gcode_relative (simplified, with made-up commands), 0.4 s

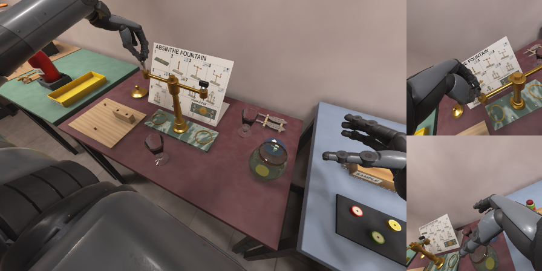R 448 -95 330, 22 91 -34, 97 -21 7, 96, tips 17 -13 122, 29 106 123, 6 107 125, -18 107 121. L 488 530 334, 5 -19 -98, -100 -5 -4, 5, tips 16 -36 122, 24 -58 124, 6 -58 124, -13 -42 57. Camera 115 40 600, 53 33 -78, 53 -85 0

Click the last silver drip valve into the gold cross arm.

T2 G91 G1 X0.1 Y0.5 Z-12.0 A0.0 B0.0 C0.0 S0.0
